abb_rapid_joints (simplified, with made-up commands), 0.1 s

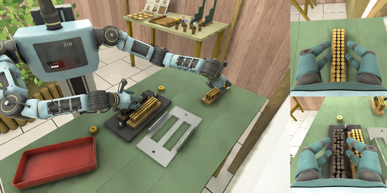R joints 63 -5 -74 73 104 -60 34, 343 263 75, -41 74 -54, 88 48 0, 38, tips 19 -27 131, 19 27 131, -19 27 131, -19 -27 131. L joints 28 58 -3 71 9 -103 173, 402 707 58, -22 64 -74, 95 32 0, 38, tips 19 27 131, 19 -27 131, -19 -26 131, -19 26 131. Torso joints 643. Base. Camera 916 107 582, -72 26 -64, 36 93 -3
T_ROB_R: MoveAbsJ [63.4,-5.5,-74.2,72.7,104.0,-60.1,33.7], v10, fine, tool0;
T_ROB_R: g_MoveTo 37.8;
T_ROB_R: Set_thumb [19.0,-27.1,130.7];
T_ROB_R: Set_index [18.6,26.9,130.9];
T_ROB_R: Set_middle [-18.6,27.2,130.9];
T_ROB_R: Set_ring [-18.6,-27.3,130.7];
T_ROB_L: MoveAbsJ [28.3,57.7,-3.5,70.9,9.1,-103.5,173.0], v10, fine, tool0;
T_ROB_L: g_MoveTo 37.7;
T_ROB_L: Set_thumb [18.6,26.8,131.2];
T_ROB_L: Set_index [18.6,-27.0,131.0];
T_ROB_L: Set_middle [-18.6,-26.3,131.2];
T_ROB_L: Set_ring [-18.6,26.3,131.2];
Set_torso [643.0];
Set_base [0.0,0.0,0.0];

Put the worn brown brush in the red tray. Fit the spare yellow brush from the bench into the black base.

T_ROB_R: MoveAbsJ [63.1,-5.7,-74.5,72.4,103.8,-59.9,33.6], v30, fine, tool0;
T_ROB_R: g_MoveTo 37.3;
T_ROB_R: Set_thumb [19.0,-27.5,130.8];
T_ROB_R: Set_index [18.6,26.4,130.8];
T_ROB_R: Set_middle [-18.6,27.4,131.1];
T_ROB_R: Set_ring [-18.6,-27.8,130.6];
T_ROB_L: MoveAbsJ [27.8,57.6,-3.3,70.8,9.1,-103.1,173.2], v30, fine, tool0;
T_ROB_L: g_MoveTo 38.2;
T_ROB_L: Set_thumb [18.6,27.0,131.2];
T_ROB_L: Set_index [18.6,-26.9,131.1];
T_ROB_L: Set_middle [-18.6,-26.2,131.2];
T_ROB_L: Set_ring [-18.6,26.2,131.3];
